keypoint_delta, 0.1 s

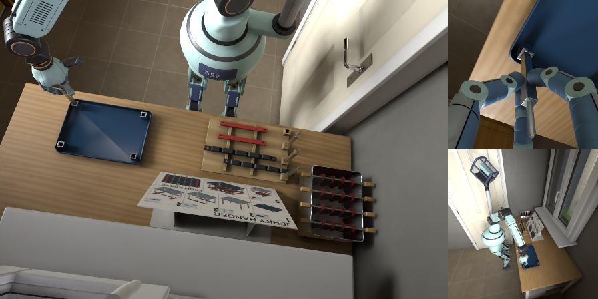R -445 871 472, -1 100 -2, -12 -3 -99, 7, tips 0 -7 147, 12 7 147, -12 7 146. Base. Camera 993, 10 95 31, 99 -10 0

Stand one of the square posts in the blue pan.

R500472500501501509499501491t500491499i506503499m494504499 B500500500
